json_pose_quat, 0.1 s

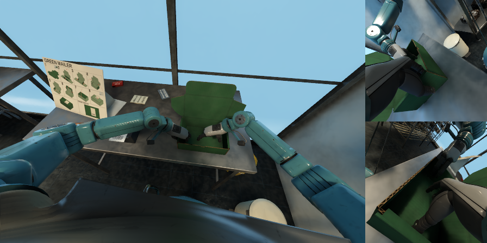R 446 -64 14, 7 2 -100, -7 100 2, 65, tips 14 -13 123, 21 103 124, 4 33 71. L 410 81 35, 22 0 -98, -6 100 -1, 19, tips 15 -29 126, 22 -64 126, 4 -63 125. Base. Head 11 53. Camera 109 14 595, 59 11 -80, 19 -98 0
{"right": {"position": [0.446, -0.064, 0.014], "rotation": [0.035, -0.032, 0.999, 0.010], "gripper": 0.065, "thumb": [0.014, -0.013, 0.123], "index": [0.021, 0.103, 0.124], "middle": [0.004, 0.033, 0.071]}, "left": {"position": [0.410, 0.081, 0.035], "rotation": [0.108, -0.033, 0.994, -0.003], "gripper": 0.019, "thumb": [0.015, -0.029, 0.126], "index": [0.022, -0.064, 0.126], "middle": [0.004, -0.063, 0.125]}, "base": [0.000, 0.000, 0.000], "head": [0.191, 0.927]}

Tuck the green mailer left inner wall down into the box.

{"right": {"position": [0.446, -0.067, 0.007], "rotation": [0.033, -0.032, 0.999, 0.016], "gripper": 0.055, "thumb": [0.014, -0.004, 0.123], "index": [0.021, 0.091, 0.126], "middle": [0.004, 0.033, 0.070]}, "left": {"position": [0.410, 0.082, 0.031], "rotation": [0.106, -0.034, 0.994, 0.000], "gripper": 0.004, "thumb": [0.017, -0.046, 0.122], "index": [0.021, -0.056, 0.124], "middle": [0.005, -0.052, 0.120]}}
